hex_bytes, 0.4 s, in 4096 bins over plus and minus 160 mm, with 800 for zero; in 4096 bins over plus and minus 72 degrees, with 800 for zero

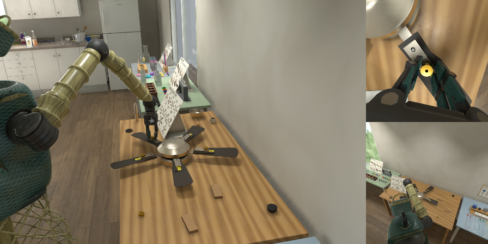R -230 846 1817, 0 100 0, -99 0 10, 31. Base. Camera 1708, -2 39 92, 100 4 0

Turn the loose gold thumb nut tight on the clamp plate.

8057FF803804800377B13800800800
